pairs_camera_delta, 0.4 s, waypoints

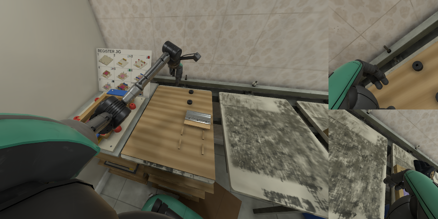R 528 166 269, 8 69 72, 51 -65 57, 96, tips 15 -12 123, 21 106 124, 4 106 125, -13 107 122, -28 104 102. L 81 -168 646, 5 71 71, -25 69 -68, 40, tips 15 -19 125, 24 -75 125, 6 -74 125, -10 -41 66, -21 -40 60. Base. Head 30 38. Camera 1285, -5 -71 -71

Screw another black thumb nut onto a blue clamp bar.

R: position x=+0 y=+0 z=+1 thumb thumb_x=+0 thumb_y=+0 thumb_z=+0 | L: position x=+0 y=+0 z=+1 rotation rx=+0.0 ry=+0.0 rz=+0.1 grip=-1 thumb thumb_x=+0 thumb_y=+0 thumb_z=+0 index index_x=+0 index_y=+0 index_z=+0 ring ring_x=+0 ring_y=+0 ring_z=-1 little little_x=+0 little_y=+0 little_z=+0 | base forward=-1 left=+28 turn_left=-9.1
